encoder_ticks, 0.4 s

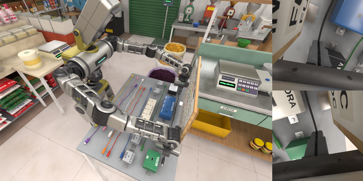R joints 87 21 -111 37 112 -72 -76, 615 -240 55, 3 10 -99, 100 -2 3, 3. L joints 80 26 -89 42 94 -77 -66, 605 243 53, 2 -14 -99, -99 -16 0, 3. Torso joints 452. Base. Camera 563 -545 747, -28 67 -69, 92 39 1
3037,2286,785,2467,3322,1232,1180,3,2957,2340,1034,2524,3117,1167,1297,3,452,0,0,2048

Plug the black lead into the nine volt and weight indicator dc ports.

3032,2284,787,2463,3319,1235,1179,0,2951,2339,1039,2522,3112,1168,1295,0,468,0,0,2048
